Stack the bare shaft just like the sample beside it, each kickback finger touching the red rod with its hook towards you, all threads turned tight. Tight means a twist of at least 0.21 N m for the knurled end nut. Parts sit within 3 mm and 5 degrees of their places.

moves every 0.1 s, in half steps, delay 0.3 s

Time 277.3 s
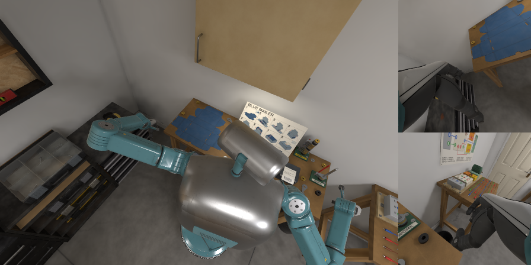C555 R703746306515591538593500463027t517518606i516576607m506544574e630714238 L434740412498599483494483402096t515512623i521394624m504394625e414643343

B523552528
B524556530
B525559532
B526561533
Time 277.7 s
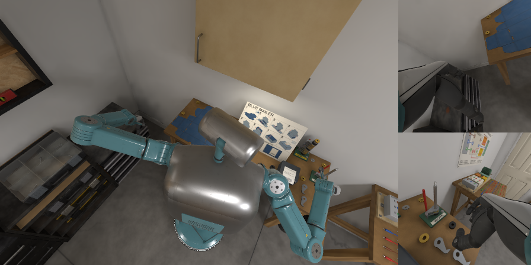C555 R686746332512591539595500469027t517518606i516576607m506544574e619714259 L411740419500599483501483401096t515512623i521394624m504394625e396643348

B527563534
B527564534
B527563534
B527563534
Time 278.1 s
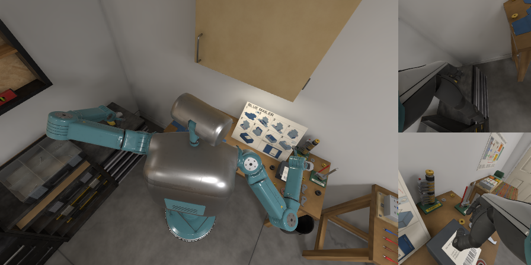C555 R661746366508592539598500479027t517518606i516576607m506544574e601714287 L379740425501599483510483402096t515512623i521394624m504394625e370643353

B526562533
B525559532
B525556530
B524553528
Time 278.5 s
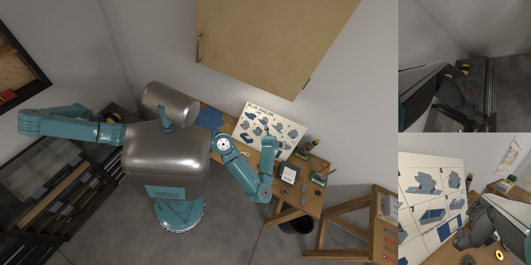C555 R629746400504592540599500489027t517518606i516576607m506544574e578714314 L343740427503599483521483404096t515512623i521394624m504394625e342643355

B521550526
B519545524
B517539522
B515534519
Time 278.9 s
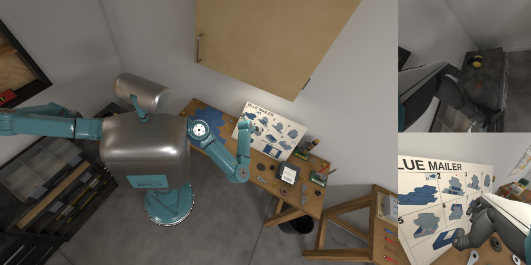C555 R599745427500592540600500499027t517518606i516576607m506544574e556714337 L310740427505599484530483406096t515512623i521394624m504394625e317643355

B513528515
B510521511
B507515508
B504509505
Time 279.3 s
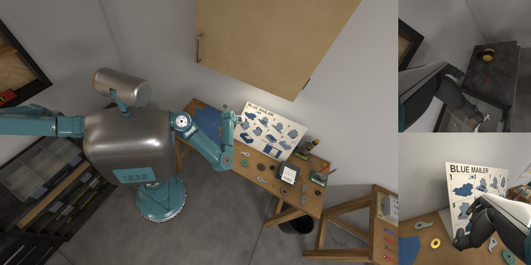C555 R575745444497592540600500506027t517518606i516576607m506544574e539714351 L287740424506599484536483408096t515512623i521394624m504394625e299643353

hold
hold
hold
hold
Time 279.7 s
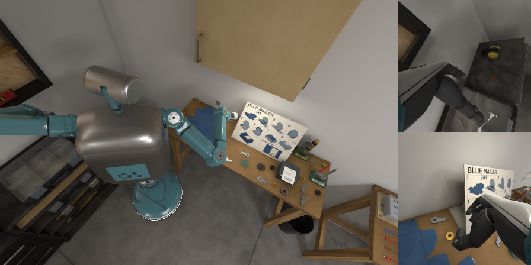C555 R565745450496592540600500509027t517518606i516576607m506544574e531714357 L278740423507599484539483409096t515512623i521394624m504394625e292643352

hold
hold
hold
R484510521500498500500
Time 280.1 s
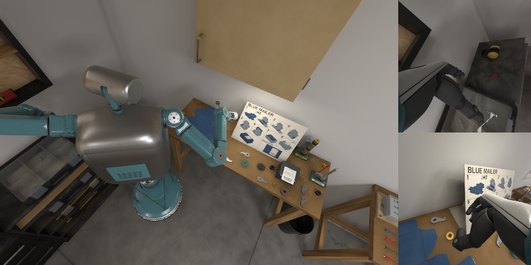C555 R565746450496591540600500509027t517518606i516576607m506544574e531714357 L278740423506599484539483409096t515512623i521394624m504394625e292643352

R465518545
R448526566502496499500
R437534578502494499500e518516568
R431536585501494502500e521514580
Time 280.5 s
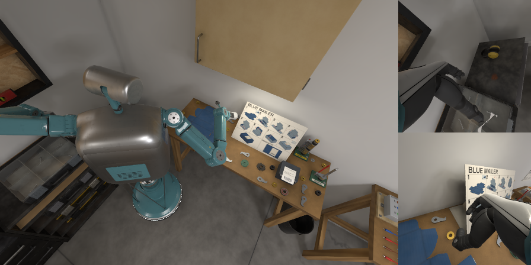C555 R564746452496591540600500509027t517518606i516576607m506544574e532714358 L278740423506599484539483409096t515512623i521394624m504394625e292643352

R430536587501494502500
R430536587502492499500
R430534587502492499500
R428534588503494501500
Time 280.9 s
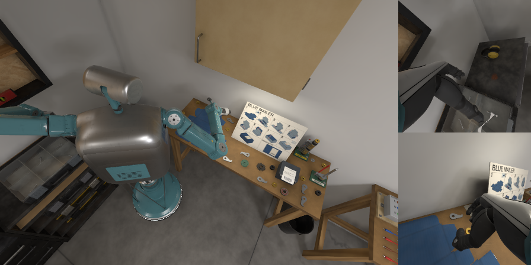C555 R551753468495591541599500513027t517518606i516576607m506544574e535718372 L278740423506599484539483409096t515512623i521394624m504394625e292643352

R428536588503494501500
R428538588501492502500
R427538586501492502500e449532582
R427538586503494501500e442528579
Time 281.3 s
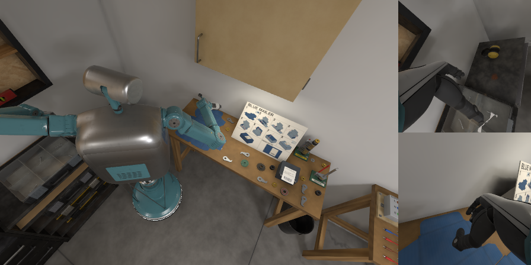C555 R536761487493591541599500517027t517518606i516576607m506544574e533724392 L278740423506599484539483409096t515512623i521394624m504394625e292643352

R429540586503494501500
R430540583503492501500
R436538577503494501500
R449532559503496501500
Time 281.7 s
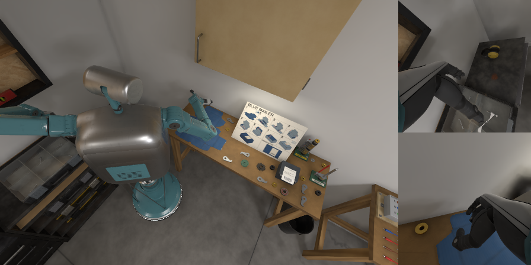C555 R521769506491591542598500522027t517518606i516576607m506544574e522731411 L278740423506599484539483409096t515512623i521394624m504394625e292643352

R464524541501496502500
R479516523
R489508510
hold
